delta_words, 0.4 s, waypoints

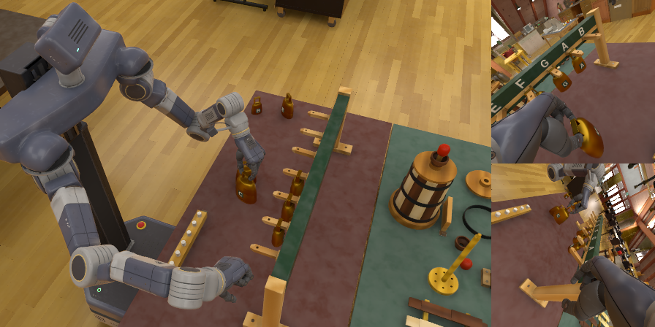R -20 951 440, 32 94 -11, 33 0 95, 18, tips 15 24 125, 15 70 125, 6 43 74, -10 40 66, -22 39 60. L 6 1045 882, -10 99 -11, -72 0 69, 13, tips 15 -28 124, 15 -66 125, 6 -45 63, -10 -43 56, -22 -42 51. Base. Camera 1256, 0 75 66, 100 0 0

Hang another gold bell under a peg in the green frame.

R right 0 tipaway 0 close 1t501499500i500500500m500501500r500500499l500500499 L right 49 up 16 away 67 ccw 28 close 13t502487496i502513496m500500500r500501500l500500500 B500500500
